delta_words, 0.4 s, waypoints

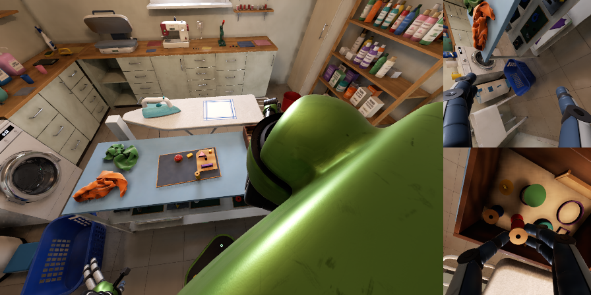R 347 759 774, -1 100 -1, -81 -2 -59, 22, tips 0 -20 145, 12 20 146, -12 19 146. L -419 713 -38, -59 69 42, 56 72 -41, 126, tips 0 75 145, 12 -74 147, -12 -74 147. Base. Head -48 52. Camera 855, 0 79 61, 100 0 0

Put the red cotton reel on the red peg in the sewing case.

R down 19 away 1 tipright 1 close 15t500504499i500496499m500497499 L right 0 tipaway 0 B500500500
